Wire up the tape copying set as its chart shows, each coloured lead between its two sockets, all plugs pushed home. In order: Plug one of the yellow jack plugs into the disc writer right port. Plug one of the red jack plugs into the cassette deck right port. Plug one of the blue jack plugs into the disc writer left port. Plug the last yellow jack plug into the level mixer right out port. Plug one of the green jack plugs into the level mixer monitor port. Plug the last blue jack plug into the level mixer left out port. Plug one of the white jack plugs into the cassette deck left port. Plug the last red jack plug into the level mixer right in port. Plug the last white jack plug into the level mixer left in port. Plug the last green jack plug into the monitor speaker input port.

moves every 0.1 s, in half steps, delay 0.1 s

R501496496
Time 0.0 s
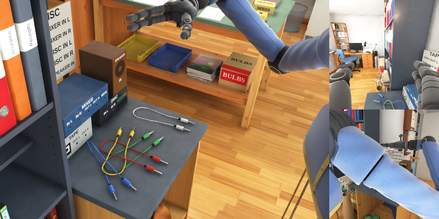C536 R500608493448506415415507552152t500408677i515590678m485590678e631670572

R501496496 B499503498
B497512493
B494524486
R504494489 B491534479
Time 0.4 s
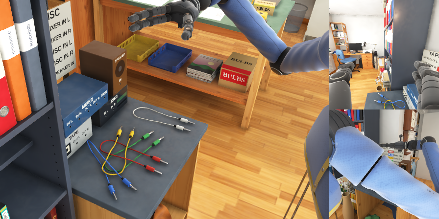C536 R501608492447506415416507553152t500408677i515590678m485590678e633670570

B489544473
B488552469
B487556465
B486559463
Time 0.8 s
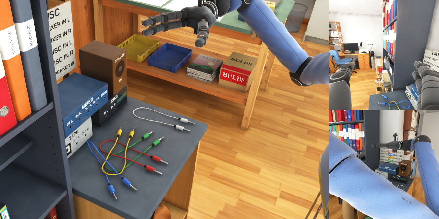C536 R513608480439506421421506562152t500408677i515590678m485590678e653670544

B485562463
B486560464
B487555466
B488549470
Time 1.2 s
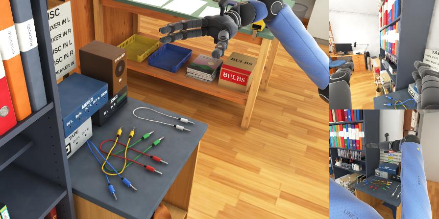C536 R524608467430506428429506570152t500408677i515590678m485590678e671670515

B490542474
B492531481
B495519488
hold
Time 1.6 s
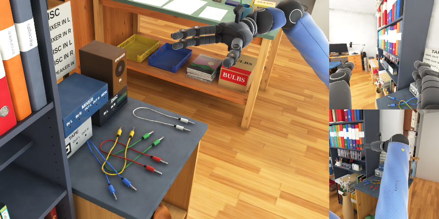C536 R530608460426506433433507574152t500408677i515590678m485590678e678670500

hold
hold
hold
hold
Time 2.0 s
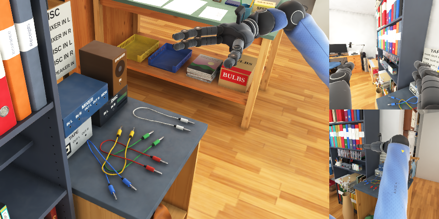C536 R530608461426506433433507574152t500408677i515590678m485590678e679670498

hold
hold
hold
hold
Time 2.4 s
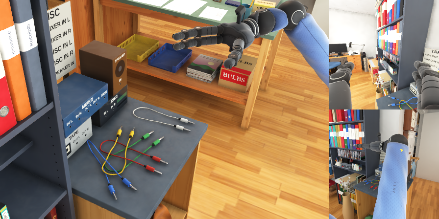C536 R530608460426506433433507574152t500408677i515590678m485590678e679670498

hold
R500496494
R498496493502500501500
R497498492
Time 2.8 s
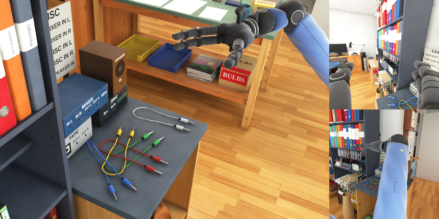C536 R530608460426506433433506574152t500408677i515590678m485590678e679670498

R495500490502498501500
R494500489504498501500
R492498488506498502500
R491498486
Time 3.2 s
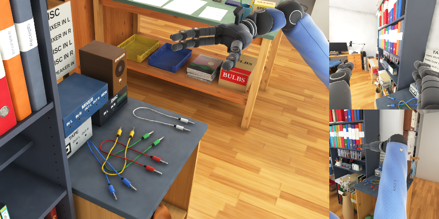C536 R528608458427507432432504573152t500408677i515590678m485590678e677669499

R491500486504498500500e488498504
R489500483506498500500e487498506
R488500482508498501500e487496506
R488500482507498503500
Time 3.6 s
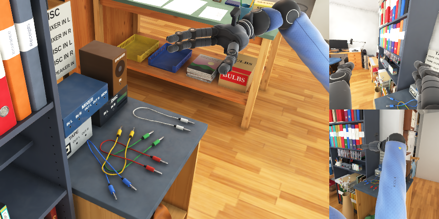C536 R526609455428510431431500572152t500408677i515590678m485590678e673668501

R486502480507496503500
R485502477510496502500
R483502476510496502500
R483502476510496502500
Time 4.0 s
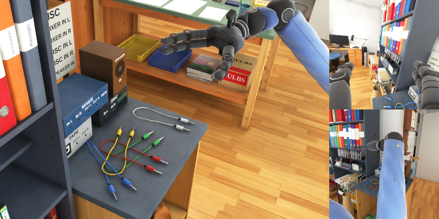C536 R523610452430513430429495570152t500408677i515590678m485590678e670666502

R484504474510496502500
R484502474512496503500
R482504474512496503500
R483504472514496503500
